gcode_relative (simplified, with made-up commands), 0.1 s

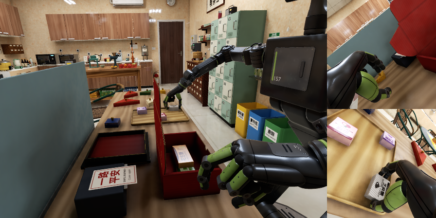R 396 -535 823, 1 1 -100, 98 -19 1, 65, tips 15 7 125, 24 87 126, 6 86 125, -10 40 66, -21 39 60. L 552 346 959, 46 -26 -85, -75 39 -53, 46, tips 15 -16 124, 24 -77 125, 7 -78 125, -10 -40 66, -21 -39 60. Base. Camera 698 572 1187, -20 -93 -31, -98 22 -3

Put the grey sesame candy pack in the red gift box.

T1 G91 G1 X0.0 Y0.0 Z0.0 A0.0 B0.0 C0.0 S57.9
T1 M100 (thumb) 0.0 4.8 0.0
T1 M100 (index) 0.0 -4.7 0.1
T1 M100 (middle) 0.0 -4.6 1.0
T2 G91 G1 X0.0 Y0.0 Z0.0 A0.0 B0.0 C0.0 S45.7
